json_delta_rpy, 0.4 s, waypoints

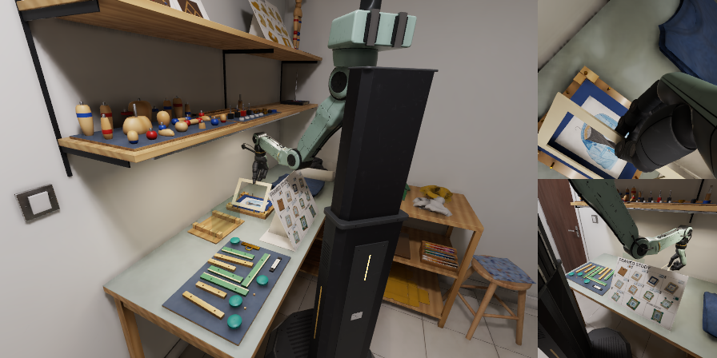R 614 215 164, -42 34 -84, 65 -53 -54, 0, tips 19 46 148, 30 63 150, 8 63 150, -14 52 68. Base. Camera -735 521 741, 89 -26 -38, -27 -96 3

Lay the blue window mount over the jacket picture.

{"arm": {"position": {"x": 16.7, "y": -14.3, "z": -27.0}, "rotation": {"roll": 0.1, "pitch": 0.0, "yaw": 0.0}, "thumb": {"thumb_x": 1.2, "thumb_y": 13.9, "thumb_z": -4.9}, "index": {"index_x": -1.6, "index_y": -6.8, "index_z": -2.6}, "middle": {"middle_x": -0.7, "middle_y": -6.7, "middle_z": -3.2}, "ring": {"ring_x": 0.0, "ring_y": 0.1, "ring_z": 0.0}}}
